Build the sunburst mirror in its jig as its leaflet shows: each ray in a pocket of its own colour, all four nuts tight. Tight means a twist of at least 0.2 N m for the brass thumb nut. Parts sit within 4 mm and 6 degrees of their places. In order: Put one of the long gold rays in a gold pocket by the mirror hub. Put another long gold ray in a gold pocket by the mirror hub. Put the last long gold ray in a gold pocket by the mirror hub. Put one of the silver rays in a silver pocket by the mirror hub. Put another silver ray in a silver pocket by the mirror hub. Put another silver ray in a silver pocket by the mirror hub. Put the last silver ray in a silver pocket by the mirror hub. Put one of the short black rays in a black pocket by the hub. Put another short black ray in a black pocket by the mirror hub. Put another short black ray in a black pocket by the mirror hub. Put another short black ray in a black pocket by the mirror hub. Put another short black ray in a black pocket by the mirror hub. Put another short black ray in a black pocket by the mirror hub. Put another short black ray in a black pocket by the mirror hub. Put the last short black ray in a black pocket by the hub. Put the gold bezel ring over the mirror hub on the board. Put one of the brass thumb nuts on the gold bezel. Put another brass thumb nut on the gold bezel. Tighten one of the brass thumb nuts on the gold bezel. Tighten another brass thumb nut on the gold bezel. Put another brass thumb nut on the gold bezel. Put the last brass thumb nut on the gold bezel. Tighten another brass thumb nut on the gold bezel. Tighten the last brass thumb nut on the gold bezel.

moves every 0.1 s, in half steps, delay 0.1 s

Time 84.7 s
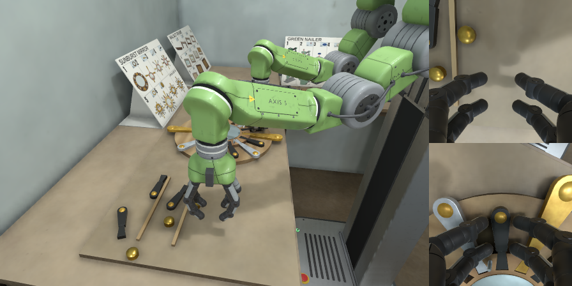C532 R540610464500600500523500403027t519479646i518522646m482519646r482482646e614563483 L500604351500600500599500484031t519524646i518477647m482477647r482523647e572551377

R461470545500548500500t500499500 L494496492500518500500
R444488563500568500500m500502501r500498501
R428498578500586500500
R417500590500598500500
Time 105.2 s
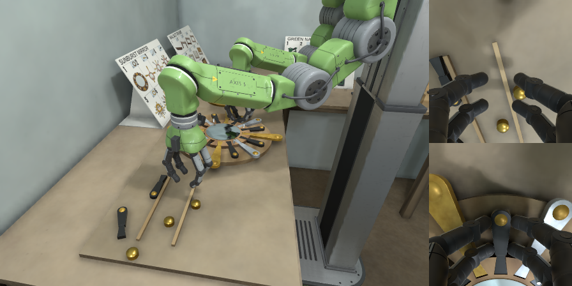C532 R526613483500600501587500450021t519482646i518520646m482516645r482484645e598563509 L484604382501600500591500458028t519522646i518478647m482477647r482523647e558553404

R503486503499502502500t500495500i500505500m500505500r500495500 L431498604502474501500e449484525
R502470504t500495500m500506501r500494501 L432496602502474501500e444480527
R497458516500498500500i500502500m500505501r500495501 L442498590502476501500
R491454534500494500500 L453496573502482501500
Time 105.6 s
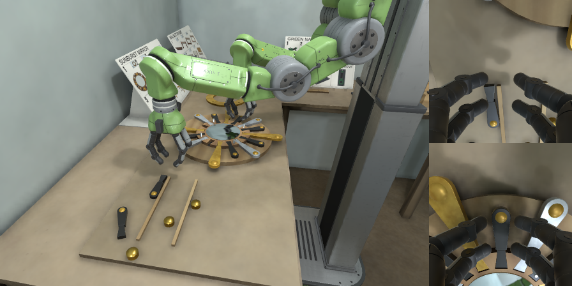C532 R526609484499600500586501450030t519477646i518524646m482521646r482479646e598562509 L470604403501600500597499475028t519522646i518478647m482477647r482523647e547550409

R485470560500488500500m500502500 L470498550502488501500
R479488583501482498500r500498500 L480496530500492503500
R473498607501478498500m500501500 L493498515
R466498622500474500500
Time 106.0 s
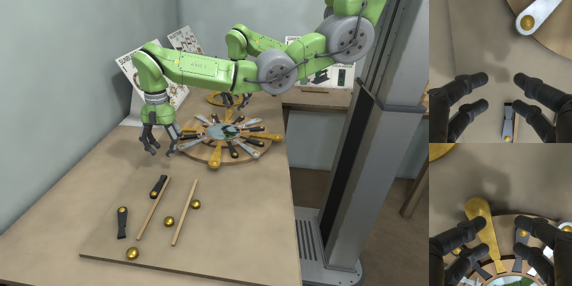C532 R522604498500600500591500459031t519477646i518524646m482523646r482477646e597559510 L463604413500600500599500484028t519522646i518478647m482477647r482523647e540546413

R463500627502472501500
R464500630502472501500
R464498630502474501500
R464498630502474501500
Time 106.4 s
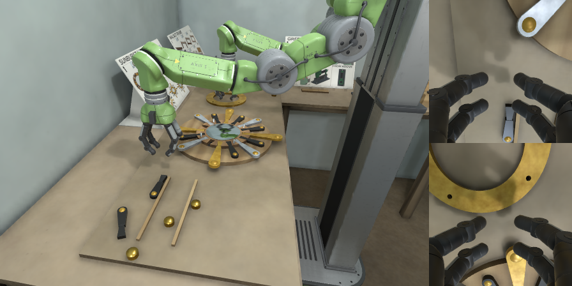C532 R515604524500600499597499477031t519476646i518524646m482523646r482476646e591557512 L463604413500600500599500484028t519522646i518478647m482477647r482523647e540547413

R462498629504472501500
R463498627504472501500
R464498630502472501500
R465498626502474501500
